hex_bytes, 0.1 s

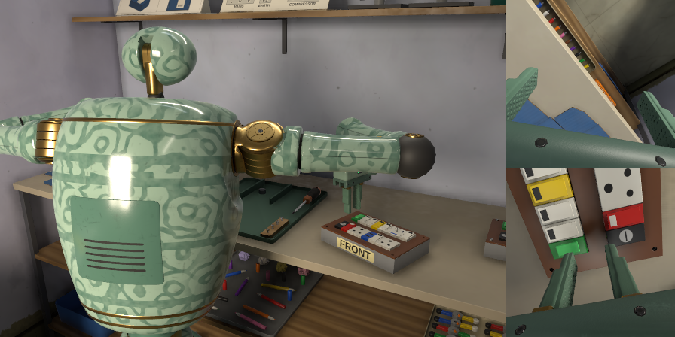R 271 505 1171, 3 100 -4, -77 0 -64, 32. L -506 470 1371, 0 100 -1, -98 0 -19, 110. Base. Camera 595, -1 31 95, 100 2 0

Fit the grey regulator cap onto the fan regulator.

6967EC7F1800800800B50800800800800800800000800800800
